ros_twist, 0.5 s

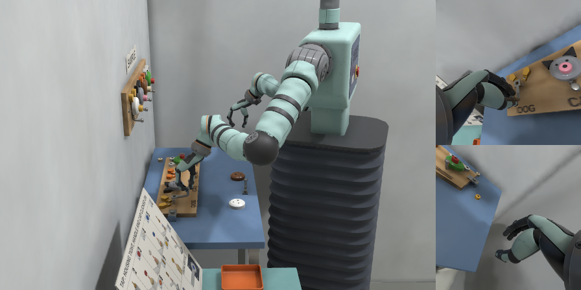R 361 -197 935, 0 0 -100, 100 0 0, 31, tips 12 17 104, 20 61 105, 5 61 105. L 350 352 915, -7 -4 -100, -67 -74 8, 5, tips 12 -31 105, 19 -48 104, 6 -49 105. Base. Camera -243 1709 1639, 32 -87 -37, -94 -34 -1

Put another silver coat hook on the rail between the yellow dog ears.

right_twist: {linear: {x: 0.000, y: 0.000, z: 0.000}, angular: {x: 0.00, y: 0.00, z: 0.00}}
right_gripper: {position: 0.031}
right_thumb: {thumb_x: 0.000, thumb_y: 0.000, thumb_z: 0.000}
right_index: {index_x: 0.000, index_y: 0.000, index_z: 0.000}
right_middle: {middle_x: 0.000, middle_y: 0.000, middle_z: 0.000}
left_twist: {linear: {x: 0.003, y: 0.001, z: -0.018}, angular: {x: -0.03, y: 0.05, z: 0.00}}
left_gripper: {position: 0.000}
left_thumb: {thumb_x: 0.000, thumb_y: 0.000, thumb_z: 0.000}
left_index: {index_x: 0.000, index_y: 0.000, index_z: 0.000}
left_middle: {middle_x: 0.000, middle_y: 0.000, middle_z: 0.000}
cmd_vel: {linear: {x: 0.000, y: 0.000}, angular: {z: 0.000}}
